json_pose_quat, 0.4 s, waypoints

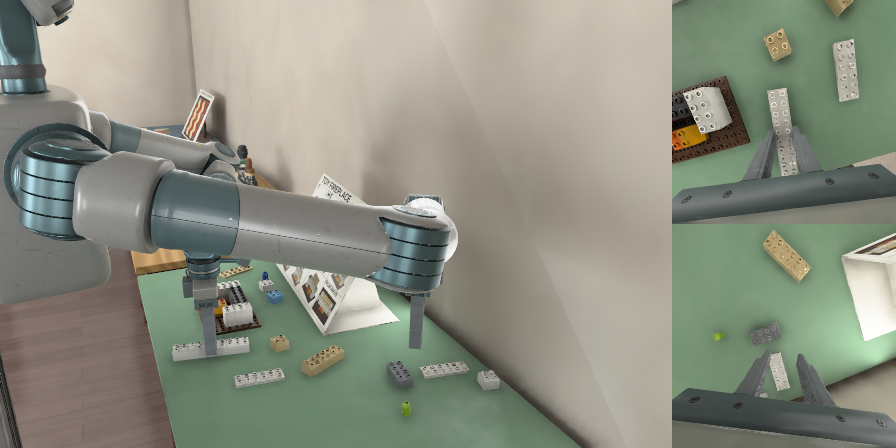R 663 -209 76, 0 0 -100, 65 76 0, 47. L 320 57 22, 0 0 -100, -30 -95 0, 30. Base. Camera 19 -996 675, 47 81 -34, 86 -50 0
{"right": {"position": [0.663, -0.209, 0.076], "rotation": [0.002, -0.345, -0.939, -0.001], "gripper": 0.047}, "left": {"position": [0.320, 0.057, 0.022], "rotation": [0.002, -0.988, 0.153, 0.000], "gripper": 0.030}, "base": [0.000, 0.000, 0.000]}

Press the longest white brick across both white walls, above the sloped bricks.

{"right": {"position": [0.669, -0.216, 0.077]}, "left": {"position": [0.321, 0.058, 0.026], "rotation": [0.002, -0.989, 0.151, 0.000], "gripper": 0.000}}
